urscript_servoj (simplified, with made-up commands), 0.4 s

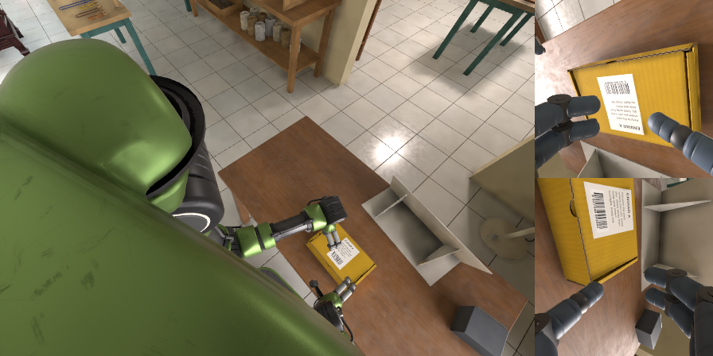R joints -62 -34 113 -16 -74 75, 294 -113 946, 82 -13 -56, 55 -9 83, 40, tips 0 -29 145, 12 28 146, -12 28 147. L joints -26 -7 100 -11 -87 -90, 389 20 943, -13 -48 -87, 44 75 -48, 41, tips 0 30 129, 12 -28 130, -12 -28 130. Torso joints 822. Base. Camera 78 46 1810, 35 34 -88, 70 -72 0
right: servoj([-1.0779, -0.5965, 1.9730, -0.2716, -1.2932, 1.3016])
right: rq_move(175)
right: set_thumb([0.000, -0.029, 0.145])
right: set_index([0.012, 0.028, 0.146])
right: set_middle([-0.012, 0.028, 0.147])
left: servoj([-0.4477, -0.1138, 1.7467, -0.1873, -1.5119, -1.5761])
left: rq_move(173)
left: set_thumb([0.000, 0.030, 0.129])
left: set_index([0.012, -0.028, 0.130])
left: set_middle([-0.012, -0.028, 0.130])
set_torso([0.822])
set_base([0.000, 0.000, 0.0000])

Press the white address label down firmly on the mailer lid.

right: servoj([-1.0791, -0.5964, 1.9726, -0.2719, -1.2932, 1.3027])
right: set_middle([-0.012, 0.028, 0.146])
left: servoj([-0.6285, 0.1047, 1.3607, -0.2080, -1.3807, -1.3636])
